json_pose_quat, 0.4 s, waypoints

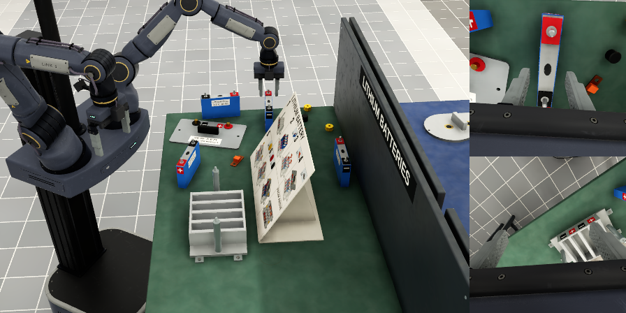R 375 -241 1202, 0 0 -100, 0 100 0, 110. L 496 508 980, 0 0 -100, 90 44 0, 47. Base. Camera 1271 -1191 2071, -39 70 -60, 89 46 -3
{"right": {"position": [0.375, -0.241, 1.202], "rotation": [0.000, -0.001, -1.000, 0.000], "gripper": 0.110}, "left": {"position": [0.496, 0.508, 0.980], "rotation": [0.000, -0.529, -0.849, 0.000], "gripper": 0.047}, "base": [0.000, 0.000, 0.000]}

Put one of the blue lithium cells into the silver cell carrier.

{"left": {"position": [0.496, 0.505, 0.932], "rotation": [0.001, -0.528, -0.849, 0.001]}}
